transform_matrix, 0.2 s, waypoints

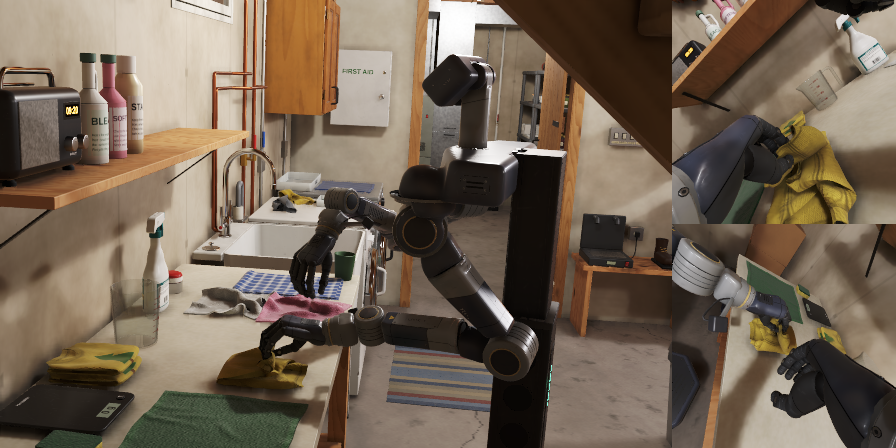R 385 -11 152, 0 0 -100, 26 96 0, 26, tips 15 26 124, 21 67 125, 4 67 125, -13 68 122, -28 70 109. L 408 184 58, 62 16 -77, -74 -20 -64, 0, tips 18 -44 122, 24 -60 126, 4 -57 124, -12 -53 122, -28 -55 110. Base. Camera -256 1576 673, 34 -92 -20, -93 -36 4
right matrix: -0.965 0.263 -0.001 0.385 0.263 0.965 -0.003 -0.011 0.001 -0.003 -1.000 0.152; gripper: 0.026; thumb: 0.015 0.026 0.124; index: 0.021 0.067 0.125; middle: 0.004 0.067 0.125; ring: -0.013 0.068 0.122; little: -0.028 0.070 0.109
left matrix: 0.260 -0.742 0.618 0.408 -0.966 -0.201 0.165 0.184 0.002 -0.640 -0.768 0.058; gripper: 0.000; thumb: 0.018 -0.044 0.122; index: 0.024 -0.060 0.126; middle: 0.004 -0.057 0.124; ring: -0.012 -0.053 0.122; little: -0.028 -0.055 0.110
base: 0.000 0.000 0.000

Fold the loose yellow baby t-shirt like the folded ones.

right matrix: -0.965 0.263 -0.002 0.385 0.263 0.965 -0.003 -0.011 0.001 -0.003 -1.000 0.152; little: -0.027 0.070 0.109
left matrix: 0.261 -0.741 0.619 0.406 -0.965 -0.201 0.166 0.184 0.001 -0.641 -0.767 0.057; thumb: 0.019 -0.071 0.107; index: 0.020 -0.040 0.117; middle: 0.004 -0.049 0.121; ring: -0.012 -0.052 0.122
